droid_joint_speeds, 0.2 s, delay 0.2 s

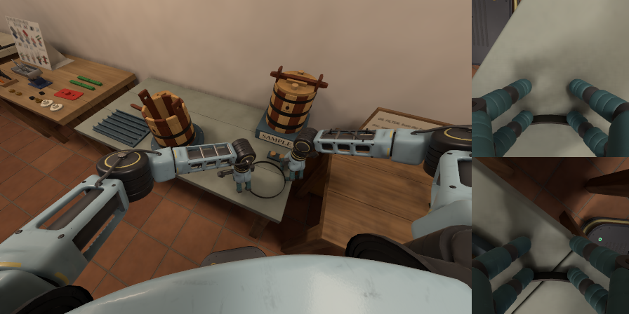R joints 81 59 -115 100 78 -59 -140, 432 -297 14, 0 0 -100, -100 -9 0, 36, tips 18 -26 131, 19 26 131, -19 26 131, -19 -26 131. L joints 68 -2 -100 71 -108 75 83, 413 -76 15, -1 1 -100, 100 10 0, 35, tips 19 26 131, 19 -26 131, -19 -26 131, -19 25 131. Torso joints 706. Base. Head -9 55. Camera 124 -12 635, 57 -8 -82, -15 -99 0

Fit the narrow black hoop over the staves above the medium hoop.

[0.18, 0.14, 0.08, 0.22, 0.06, -0.23, 0.01, 0.67, 0.000, 0.000, 0.000, 0.000, 0.000, 0.000, 0.000, -0.001, 0.005, 0.000, 0.000, 0.000, 0.17, 0.10, 0.10, 0.27, 0.09, 0.17, 0.09, 0.68, 0.000, 0.000, 0.000, 0.000, 0.000, 0.000, 0.000, 0.000, 0.000, 0.000, 0.000, 0.000, 0.001, 0.000, 0.000, 0.00, 0.00, 0.00]
